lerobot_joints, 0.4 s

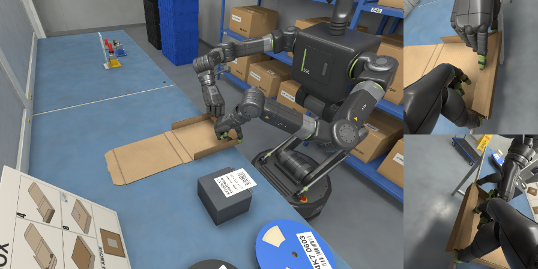R joints 85 28 -70 75 -79 70 136, 574 -50 837, 0 4 -100, 8 100 4, 66, tips 16 -8 124, 15 103 125, 6 44 72, -10 40 64, -22 39 58. L joints 73 20 -46 73 70 -86 -7, 590 70 823, -25 -2 -97, -62 77 15, 49, tips 9 0 123, 14 -84 125, 6 -44 73, -10 -40 65, -21 -39 58. Torso joints 179. Base. Camera 1010 629 1386, -37 -69 -62, -89 46 2
{"right_j1.pos": 85.5, "right_j2.pos": 27.6, "right_j3.pos": -69.8, "right_j4.pos": 74.9, "right_j5.pos": -79.1, "right_j6.pos": 69.8, "right_j7.pos": 135.9, "right_grip.pos": 69, "right_thumb_x.pos": 15.8, "right_thumb_y.pos": -8.0, "right_thumb_z.pos": 124.1, "right_index_x.pos": 14.6, "right_index_y.pos": 102.6, "right_index_z.pos": 124.7, "right_middle_x.pos": 6.2, "right_middle_y.pos": 43.8, "right_middle_z.pos": 72.3, "right_ring_x.pos": -9.5, "right_ring_y.pos": 40.5, "right_ring_z.pos": 64.1, "right_little_x.pos": -21.7, "right_little_y.pos": 39.0, "right_little_z.pos": 58.0, "left_j1.pos": 73.4, "left_j2.pos": 19.8, "left_j3.pos": -46.4, "left_j4.pos": 73.4, "left_j5.pos": 70.2, "left_j6.pos": -85.5, "left_j7.pos": -7.3, "left_grip.pos": 51, "left_thumb_x.pos": 8.6, "left_thumb_y.pos": 0.0, "left_thumb_z.pos": 123.3, "left_index_x.pos": 14.2, "left_index_y.pos": -84.4, "left_index_z.pos": 125.4, "left_middle_x.pos": 6.2, "left_middle_y.pos": -43.8, "left_middle_z.pos": 72.8, "left_ring_x.pos": -10.3, "left_ring_y.pos": -40.3, "left_ring_z.pos": 64.8, "left_little_x.pos": -21.5, "left_little_y.pos": -39.4, "left_little_z.pos": 58.3, "t1.pos": 179.4, "forward.pos": 0.0, "left.pos": 0.0, "turn_left.pos": 0.0}

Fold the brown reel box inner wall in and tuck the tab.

{"right_j1.pos": 85.5, "right_j2.pos": 27.3, "right_j3.pos": -70.5, "right_j4.pos": 74.8, "right_j5.pos": -79.7, "right_j6.pos": 70.0, "right_j7.pos": 136.2, "right_grip.pos": 65, "right_thumb_x.pos": 15.0, "right_thumb_y.pos": -5.7, "right_thumb_z.pos": 125.1, "right_index_x.pos": 15.4, "right_index_y.pos": 100.4, "right_index_z.pos": 125.1, "right_middle_x.pos": 6.2, "right_middle_y.pos": 43.7, "right_middle_z.pos": 72.2, "right_ring_x.pos": -9.6, "right_ring_y.pos": 40.6, "right_ring_z.pos": 64.1, "right_little_x.pos": -21.5, "right_little_y.pos": 39.0, "right_little_z.pos": 57.8, "left_j1.pos": 71.0, "left_j2.pos": 21.6, "left_j3.pos": -44.5, "left_j4.pos": 77.4, "left_j5.pos": 72.4, "left_j6.pos": -82.4, "left_j7.pos": -14.2, "left_grip.pos": 51, "left_thumb_x.pos": 15.2, "left_thumb_y.pos": -3.6, "left_thumb_z.pos": 124.5, "left_index_x.pos": 15.0, "left_index_y.pos": -89.9, "left_index_z.pos": 125.6, "left_middle_x.pos": 6.2, "left_middle_y.pos": -43.8, "left_middle_z.pos": 73.2, "left_ring_x.pos": -10.6, "left_ring_y.pos": -40.6, "left_ring_z.pos": 65.4, "left_little_x.pos": -21.3, "left_little_y.pos": -39.5, "left_little_z.pos": 59.0, "t1.pos": 178.9, "forward.pos": -0.1, "left.pos": 0.0, "turn_left.pos": 0.0}
